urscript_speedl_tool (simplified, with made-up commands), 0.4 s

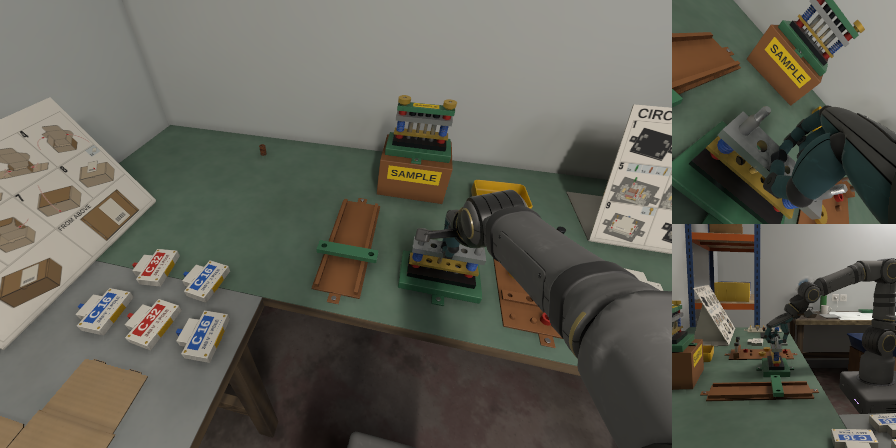R 210 453 414, -1 100 6, 24 -6 97, 4, tips 15 26 91, 16 48 92, 5 38 53. Base. Camera 1346, 0 69 73, 100 0 0

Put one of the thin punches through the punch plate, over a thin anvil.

speedl(in_tool([0.000, 0.003, -0.012, 0.00, 0.00, 0.00]), a=5)
rq_move(220)
set_thumb([-0.001, -0.016, 0.002])
set_index([-0.003, 0.018, 0.001])
set_middle([0.000, 0.000, 0.003])
set_base([0.000, 0.000, 0.000])
